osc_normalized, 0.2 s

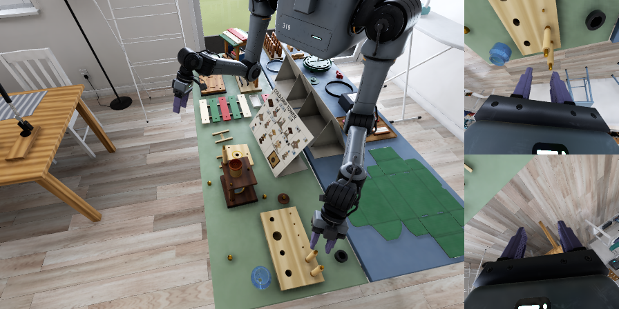R 507 -268 372, 42 -2 -91, 74 58 33, 64. L 465 488 222, 35 23 -91, -55 84 0, 38. Base. Camera 801 475 974, -38 -50 -78, -77 64 -3

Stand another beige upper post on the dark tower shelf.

[0.000, 0.000, 0.000, 0.000, 0.000, 0.000, -0.35, -0.001, 0.024, -0.104, -0.008, 0.001, 0.007, 0.20, 0.000, 0.000, 0.000]
